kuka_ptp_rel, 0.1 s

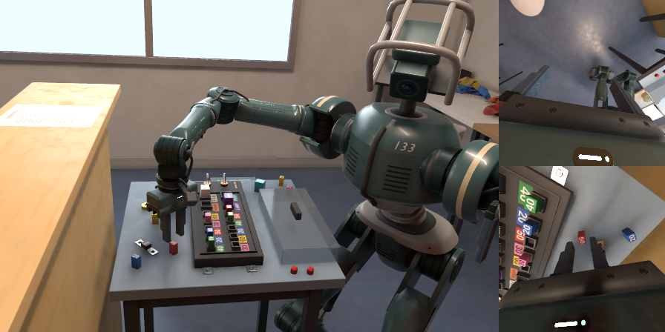R joints 104 34 -107 72 -76 86 -61, 565 -228 57, -1 0 -100, 99 12 -1, 29. L joints -11 126 26 91 126 -99 16, 392 408 261, 0 0 -100, 0 -100 0, 110. Torso joints 254. Base. Camera 1020 497 620, -62 -66 -41, -75 66 6

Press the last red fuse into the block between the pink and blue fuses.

R: PTP_REL {A1 -0.04, A2 -0.03, A3 0.01, A4 -0.12, A5 0.01, A6 0.00, A7 -0.09}
L: PTP_REL {A1 -0.04, A2 0.05, A3 0.02, A4 -0.01, A5 0.02, A6 0.01, A7 0.02}
